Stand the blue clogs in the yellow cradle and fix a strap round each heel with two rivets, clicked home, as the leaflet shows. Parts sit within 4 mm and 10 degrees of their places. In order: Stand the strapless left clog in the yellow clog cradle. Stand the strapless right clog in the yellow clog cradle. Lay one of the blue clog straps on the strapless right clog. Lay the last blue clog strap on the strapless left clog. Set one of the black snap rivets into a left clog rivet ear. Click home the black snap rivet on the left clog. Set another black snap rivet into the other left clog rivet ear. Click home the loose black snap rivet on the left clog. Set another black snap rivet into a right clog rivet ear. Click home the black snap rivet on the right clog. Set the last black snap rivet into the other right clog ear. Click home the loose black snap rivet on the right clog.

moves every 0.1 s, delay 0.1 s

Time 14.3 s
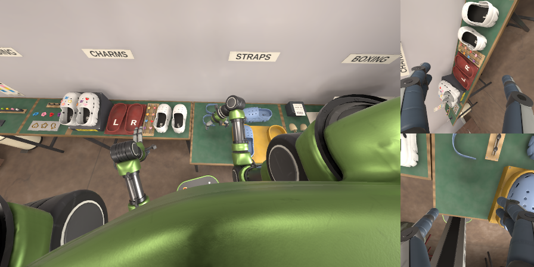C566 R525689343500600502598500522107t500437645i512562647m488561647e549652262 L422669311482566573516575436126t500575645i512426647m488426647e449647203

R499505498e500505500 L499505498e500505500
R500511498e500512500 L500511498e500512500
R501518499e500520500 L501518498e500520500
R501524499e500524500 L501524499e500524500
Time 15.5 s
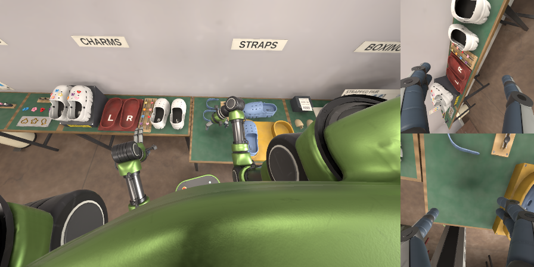C566 R526691343500600502598499522107t500437645i512562647m488561647e550652262 L422670311482566573516575436126t500575645i512426647m488426647e450647202

R500524499e500525500 L500525499e500525500
R501524499e500525500 L500524499e500525500
R501524499e500525500 L500524499e500525500
R500524499e500525500 L500524499e500525500
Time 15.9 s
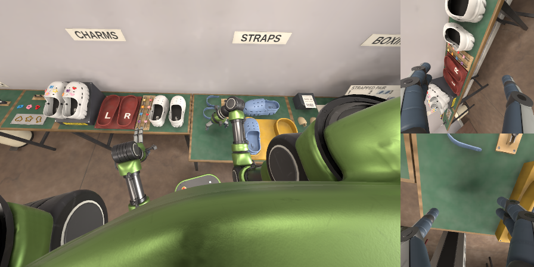C566 R526691343500600502598499522107t500437645i512562647m488561647e550652261 L422671311482566573516575436126t500575645i512426647m488426647e450647202

R500523499e500525500 L501523499e500525500
R500523499e500525500 L501524499e500525500
R500522499e500525500 L500522499e500525501
R500519499e500525501 L500519499e500525502
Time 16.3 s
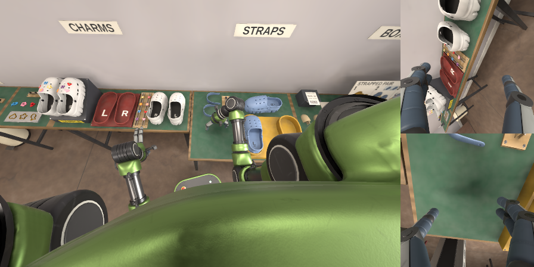C566 R526690343500600502598499522107t500437645i512562647m488561647e550652262 L422670311482566573516575436126t500575645i512426647m488426647e450647202

R500512499e500519501 L500512499e500520502
hold
hold
hold
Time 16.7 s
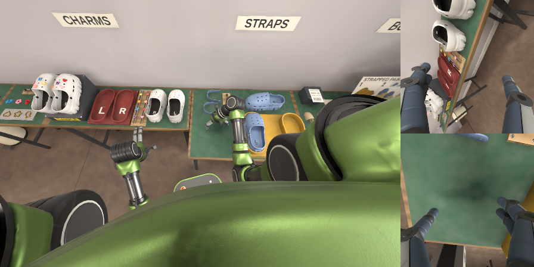C566 R526689343500600502598499522107t500437645i512562647m488561647e550651262 L422668311482566573516575436126t500575645i512426647m488426647e450647203

hold
R509493508498509497500t500499500i500501500m500501500
R519484518496520493500
R530474530495531490500
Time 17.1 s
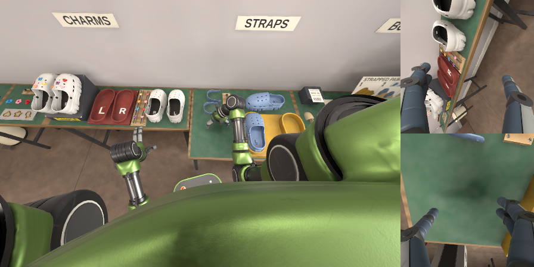C566 R527687345502600501599498516108t500437645i512562647m488562647e550651263 L422669311482566573516575436126t500575645i512426647m488426647e450647203

R538468537494538488500
R545464541493542488500
R550463542493544489500
R554465541495544492500
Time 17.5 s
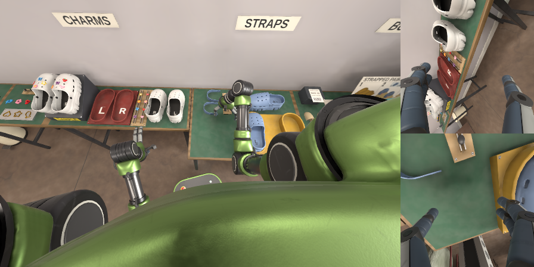C566 R542676358514598488594483470109t500436645i512563647m488562647e550650276 L422669311482566573516575436126t500575645i512426647m488426647e450647203

R558468540496542495500
R562473538498539499500
R565477536500536502500
R567481533503534505500
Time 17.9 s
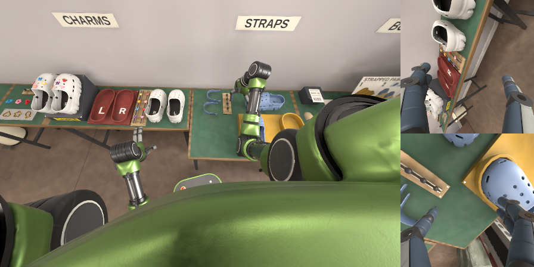C566 R563665372509597476566477429109t500436645i512563647m488562647e555644294 L422669311482566573516575436126t500575645i512426647m488426647e450647203

R568483532504532506500
R569486531506530507500
R569487531507529507500
R570491530509528508500
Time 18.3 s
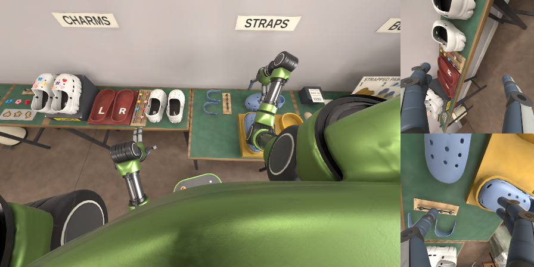C566 R587659384491598481534485407109t500436645i512563647m488562647e567637304 L422669311482566573516575436126t500575645i512426647m488426647e450647203

R569495529509527508500
R561508525509524507500
R549520520508519505500
R529530511506511502500
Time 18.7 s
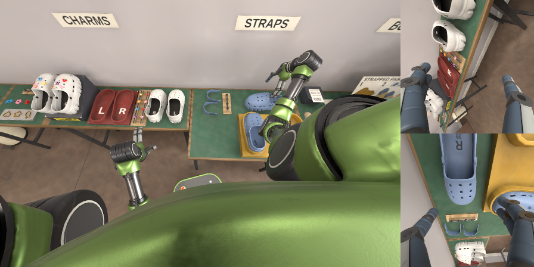C566 R610659395477597495503496400109t500436645i512563647m488562647e580630309 L422669311482566573516575436126t500575645i512426647m488426647e450647203

R512533504
R501524500
R498512499
hold
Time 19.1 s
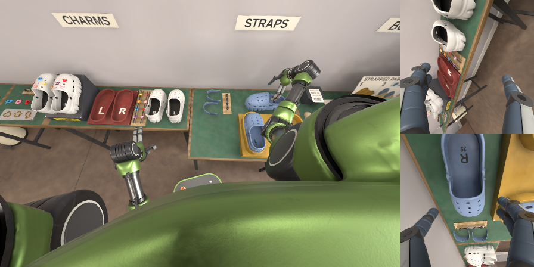C566 R616669397476597501496500400109t500436645i512563647m488562647e582630308 L422669311482566573516575436126t500575645i512426647m488426647e450647203

R499500499500500500500
hold
hold
hold
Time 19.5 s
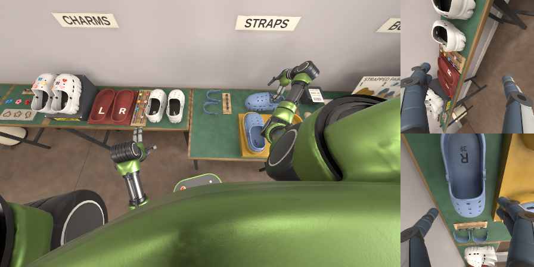C566 R616670398476597501496500400109t500436645i512563647m488562647e582630308 L422669311482566573516575436126t500575645i512426647m488426647e450647203

hold
R498498498
R497498498
hold
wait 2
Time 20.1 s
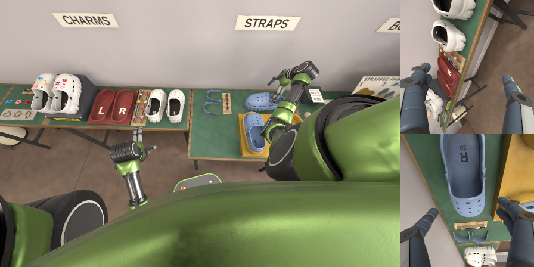C566 R615670397476597501496500400109t500436645i512563647m488562647e582630308 L422669311482566573516575436126t500575645i512426647m488426647e450647203

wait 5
R500512499
R500525499
R500535498
R500536498501501500500
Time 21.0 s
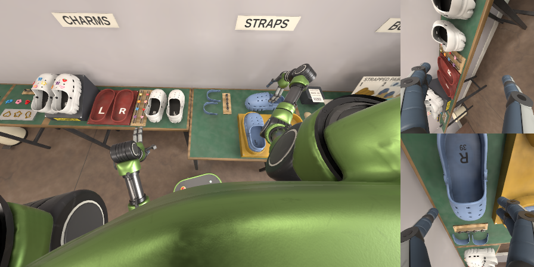C566 R615676397476597500496499400109t500436645i512563647m488562647e582630307 L422669311482566573516575436126t500575645i512426647m488426647e450647203

R499532498
R499526498
R499521498
R499517498
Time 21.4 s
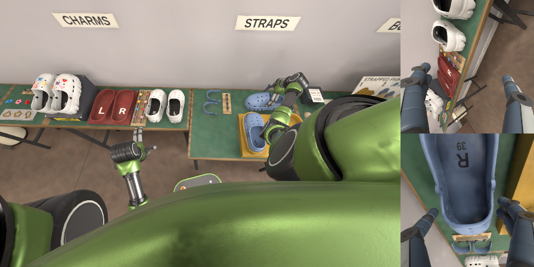C566 R615687397476597501496500400109t500436645i512563647m488562647e581631306 L422669311482566573516575436126t500575645i512426647m488426647e450647203

R500510499
R500504499
hold
Rt500505500i500496500m500497500
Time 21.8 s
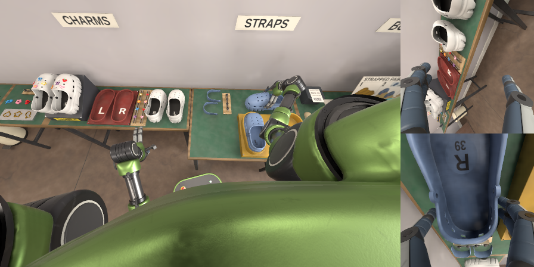C566 R616691397476597501496500400109t500436645i512563647m488562647e581631306 L422669311482566573516575436126t500575645i512426647m488426647e450647203

Rt500513500i500488500m500489500
Rt500513500i500488500m500489500
Rt500506500i500489500m500489500
Rt500506501i500498501m500496501
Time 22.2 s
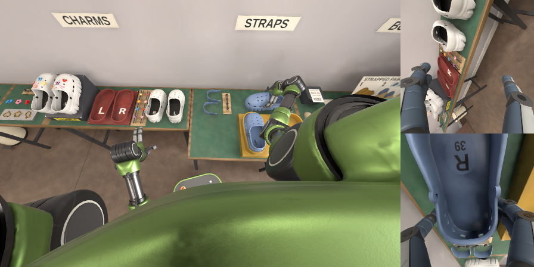C566 R616691397476597501496500400094t500444645i512554646m488557647e581631306 L422669311482566573516575436126t500575645i512426647m488426647e450647203

Rt500518501i500490501m500488501
Rt500530499i500482501m500480501
Rt500531498i500478500m500476500
Rt500531497i500476499m500474500
hold
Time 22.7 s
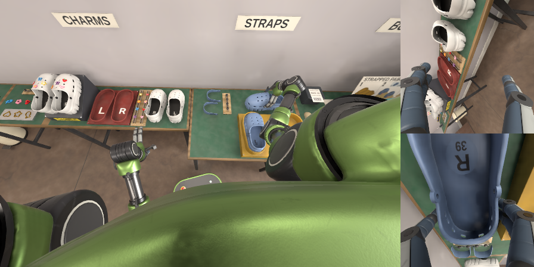C566 R616691397476597501496500400092t500447645i512554647m488557647e581631306 L422669311482566573516575436126t500575645i512426647m488426647e450647203

hold
R499490498
R499479499
R499465499
R499455499501498499500
R502450499504490492500
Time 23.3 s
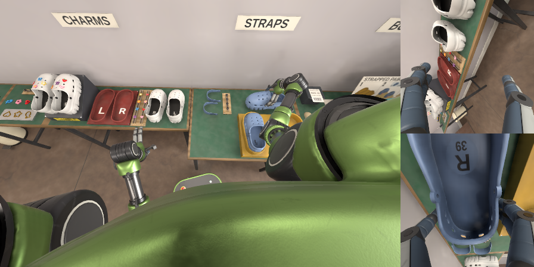C566 R615685397476597501495500400092t500447645i512554647m488557647e581632306 L422669311482566573516575436126t500575645i512426647m488426647e450647202

R504450499509479484500
R506458499512469476500
R508467498514463470500
R509475496514461467500
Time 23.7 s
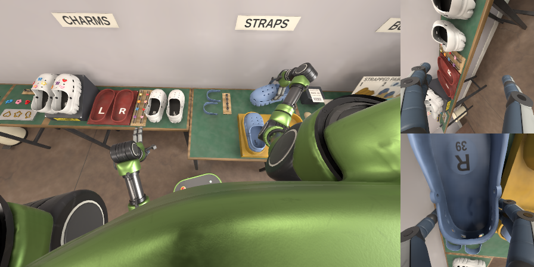C566 R617669397492599507518508402092t500447645i512554647m488557647e580633305 L422669311482566573516575436126t500575645i512426647m488426647e450647203

R509479495514460465500
R510482493513460464500
R510484492512461463500
R510486489510462461500
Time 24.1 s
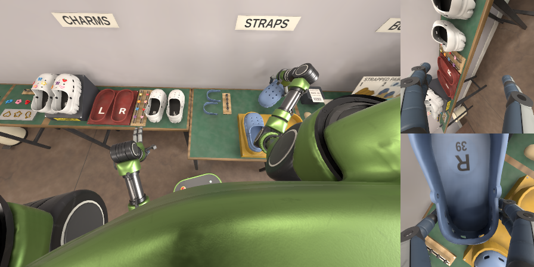C566 R622661396526592528566505425092t500447645i512554647m488557647e575638298 L422669311482566573516575436126t500575645i512426647m488426647e450647203

R510488487508462460500
R511489483506463459500
R512491480503463459500
R513492476501463458500
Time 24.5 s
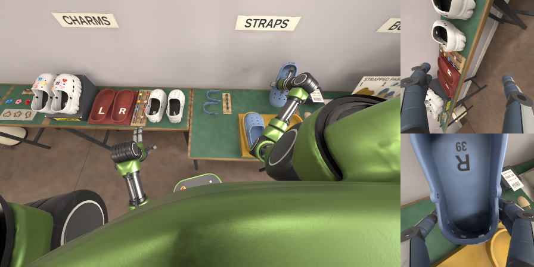C566 R626656393546569555588472462092t500447645i512554647m488557647e571644289 L422669311482566573516575436126t500575645i512426647m488426647e450647203

R513493474498464458500
R512494471496464458500
R512494469493465458500
R513495467491465459500
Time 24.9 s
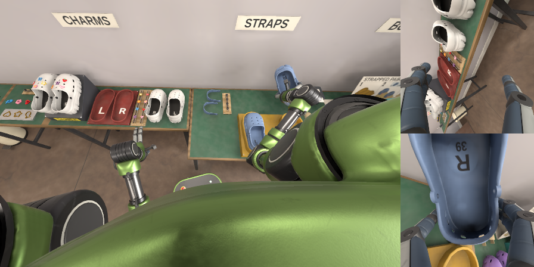C566 R631653385546545576570429500092t500447645i512554647m488557647e567647280 L422669311482566573516575436126t500575645i512426647m488426647e450647203

R513495465488465459500
R513495464486465460500
R513495463484465461500
R513495463481464463500
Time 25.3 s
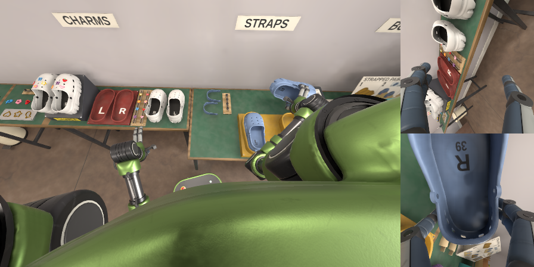C566 R636652373530537588518407533092t500446645i512554647m488557647e566649274 L422669311482566573516575436126t500575645i512426647m488426647e450647203

R512495463479464464500
R512496462477464465500
R512497462476464466500
R512498462474464468500
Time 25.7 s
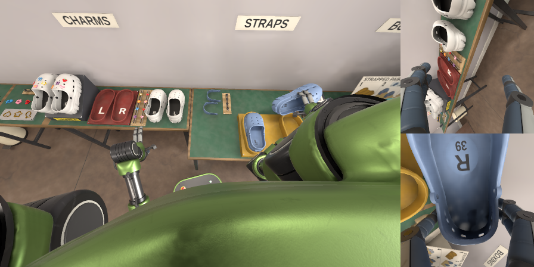C566 R640651360509550586459423549092t500446645i512554647m488557647e568649272 L422669311482566573516575436126t500575645i512426647m488426647e450647203

R511500462473463469500
R511503462471463471500
R511506463470463473500
R511513465470465476500
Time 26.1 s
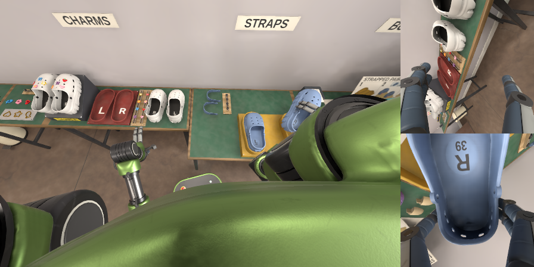C566 R645652346498575566415464538092t500447645i512554647m488557647e571648273 L422669311482566573516575436126t500575645i512426647m488426647e450647203

R509520469473469479500
R506528477480478486500
R503530486489487492500
R500522494495495497500
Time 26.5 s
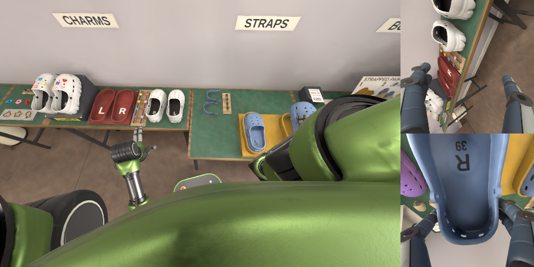C566 R648659334500593536400497508092t500447645i512554647m488557647e569648272 L422669311482566573516575436126t500575645i512426647m488426647e450647203

R499510497
hold
hold
hold
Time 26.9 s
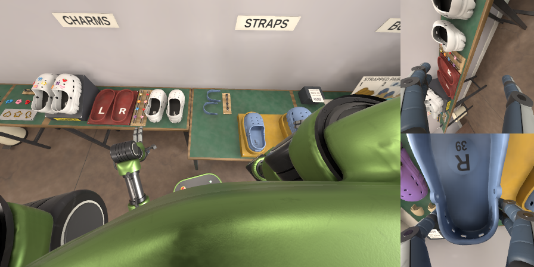C566 R649665333501595532400500503092t500447645i512554647m488557647e567649270 L422669311482566573516575436126t500575645i512426647m488426647e450647203

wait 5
R500506499501500500500
R501514499502500500500
R500520498
R500519498
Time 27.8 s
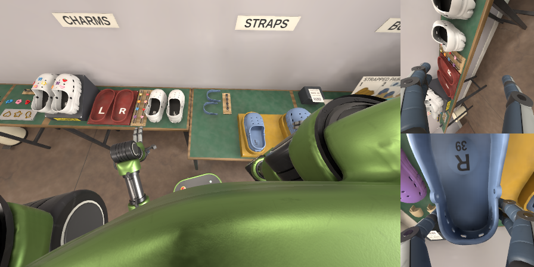C566 R649669333501594533400500503092t500447645i512554647m488557647e566649269 L422669311482566573516575436126t500575645i512426647m488426647e450647203

R499516496
R499512495
R499509493
R499506493
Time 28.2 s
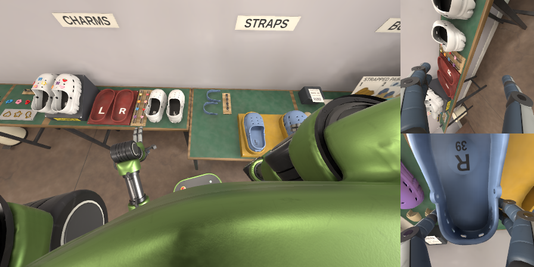C566 R649675332501594534400500503092t500447645i512554647m488557647e564650267 L422669311482566573516575436126t500575645i512426647m488426647e450647203

R499506496499500500500
R499508499497500500500
R499510501495500500500
R499509501494500500500
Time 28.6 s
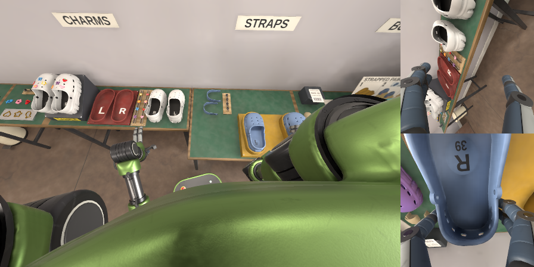C566 R649678331501595532400500503092t500447645i512554647m488557647e563650267 L422669311482566573516575436126t500575645i512426647m488426647e450647203

R499507502495500500500
R499506502496500500500
hold
R500501500499500500500
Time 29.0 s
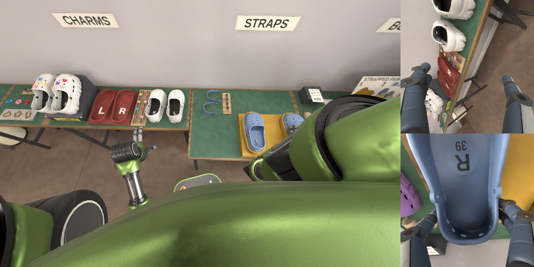C566 R649681332501597526400500503092t500447645i512554647m488557647e564650268 L422669311482566573516575436126t500575645i512426647m488426647e450647203

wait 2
R499500499t500523499i500482500m500479500
Rt500508501i500494501m500493501
Rt500499500i500501500m500501500
Rt500498500i500502500m500502500
Rt500497500i500503500m500503500
Rt500497500i500504500m500504500
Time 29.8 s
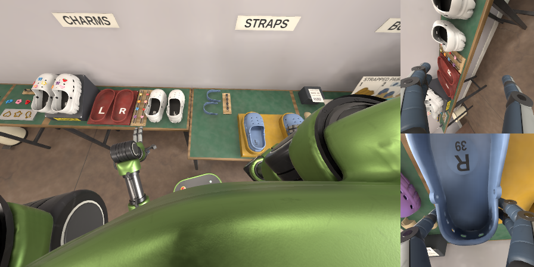C566 R649681332501597525400500503097t500444645i512556647m488559646e564650269 L422669311482566573516575436126t500575645i512426647m488426647e450647203

Rt500493500i500505500m500505500
Rt500495500i500503500m500501500
Rt500497500i500501500m500498500
hold
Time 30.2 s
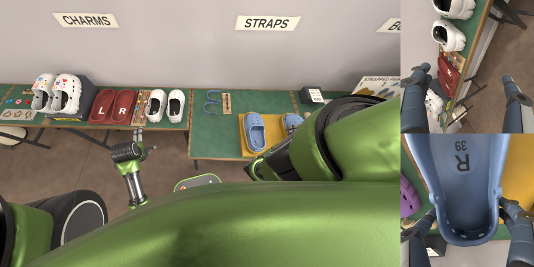C566 R649681332501597525400500503106t500438645i512561647m488561647e564650269 L422669311482566573516575436126t500575645i512426647m488426647e450647203

R500497499m500499500
R500485499
R500470499t500501500m500499500
R500456500
R497449502499499500500
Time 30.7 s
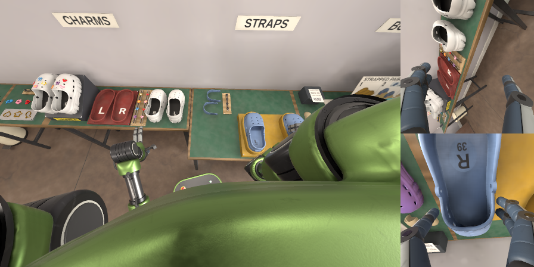C566 R649675332501597525400500503105t500438645i512561647m488560647e565650269 L422669311482566573516575436126t500575645i512426647m488426647e450647203

R486449511497494500500
R472455522493487501500
R457468534490481502500
R447481541489477503500
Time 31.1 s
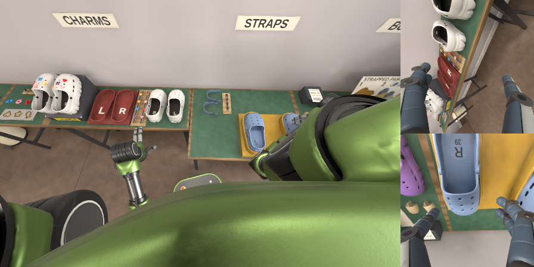C566 R643658338499598520400500493104t500439645i512561647m488560647e570648275 L422669311482566573516575436126t500575645i512426647m488426647e450647203

R441492545489476504500
R439498545489475504500
R439502545490475503500
R438504543491475502500
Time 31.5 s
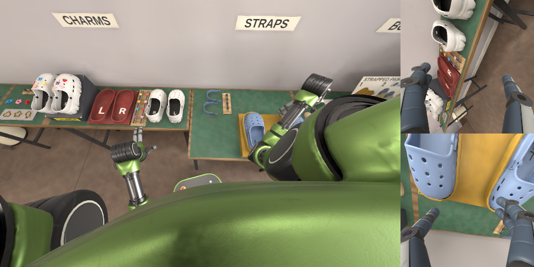C566 R622655353491600504407493464104t500439645i512561647m488560647e570646284 L422669311482566573516575436126t500575645i512426647m488426647e450647203

R438505543492476501500
R437506542493476501500
R437506542494476500500
R437507541495476499500
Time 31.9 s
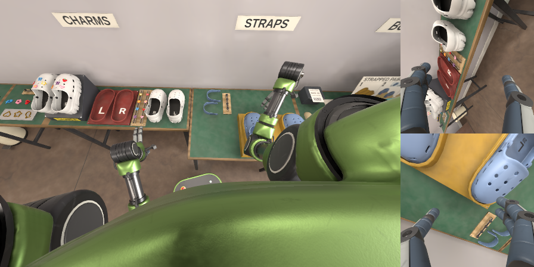C566 R600658369491599490422487439104t500439645i512561647m488560647e565643293 L422669311482566573516575436126t500575645i512426647m488426647e450647203

R437506541496477498500
R436507540497477497500
R435507539498478497500
R435508539500478496500
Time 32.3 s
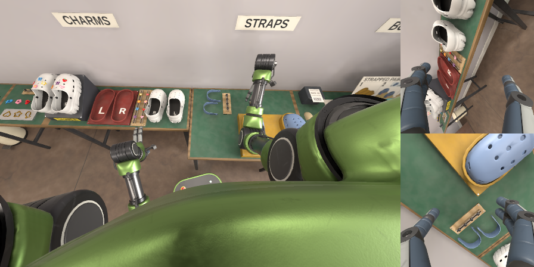C566 R577660384498598483443485420104t500439645i512561647m488560647e558640301 L422669311482566573516575436126t500575645i512426647m488426647e450647203

R436508538501479496500
R436509538502479496500
R436510538503480496500
R436513538504480495500
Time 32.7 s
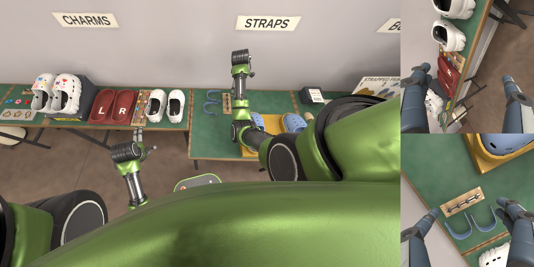C566 R554664398508598484465487407104t500439645i512561647m488560647e548636309 L422669311482566573516575436126t500575645i512426647m488426647e450647203

R437517537506481495500
R441522536507482496500
R451529531507485497500
R463536525507489499500
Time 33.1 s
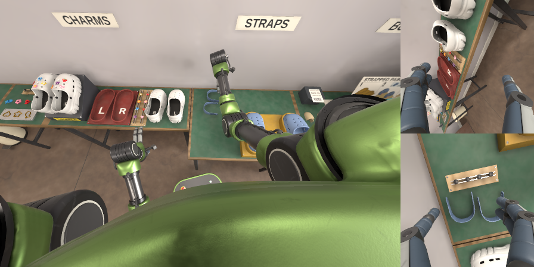C566 R532671412518598492488494401104t500439645i512561647m488560647e539631315 L422669311482566573516575436126t500575645i512426647m488426647e450647202

R479539515505494500500
R492536506
R499524501
hold
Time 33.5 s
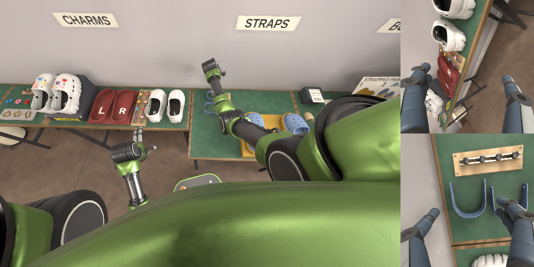C566 R524684418519598498495499400104t500439645i512561647m488560647e535628317 L422669311482566573516575436126t500575645i512426647m488426647e450647202

hold
hold
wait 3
R502499500
hold
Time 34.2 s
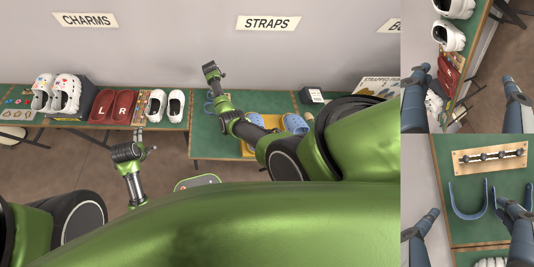C566 R525686418518598499495500400104t500439645i512561647m488560647e535629317 L422669311482566573516575436126t500575645i512426647m488426647e450647202

hold
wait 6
R503513495500499500500
R505527492500498500500
R505534492
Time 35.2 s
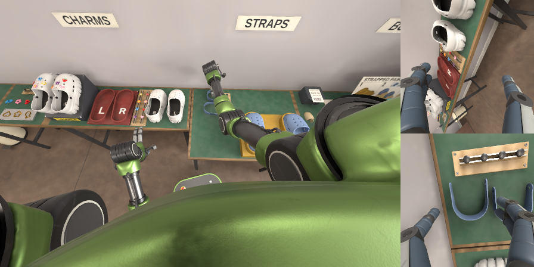C566 R525687418518598499495500400104t500439645i512561647m488560647e535629317 L422669311482566573516575436126t500575645i512426647m488426647e450647202

R503531496
R501526498
R500521499
R500513499
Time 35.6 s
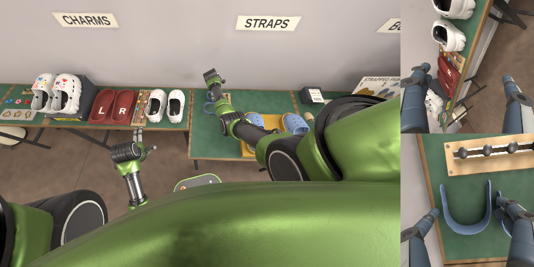C566 R526698416519598499497499400104t500439645i512561647m488560647e536629316 L422669311482566573516575436126t500575645i512426647m488426647e450647202

hold
hold
Rt500505500i500496500m500496500
Rt500513500i500488500m500488500
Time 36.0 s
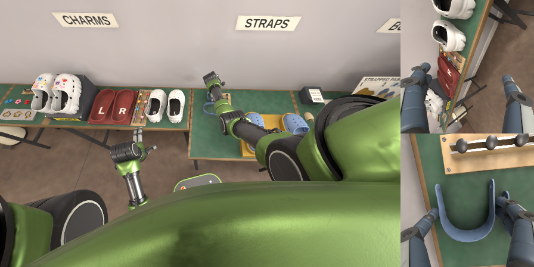C566 R526702416518598499497499400104t500439645i512561647m488560647e535629317 L422669311482566573516575436126t500575645i512426647m488426647e450647202

Ri500488500
Rt500502500i500499500m500499500
Rt500508501i500495501m500496501
Rt500516501i500490501m500490501
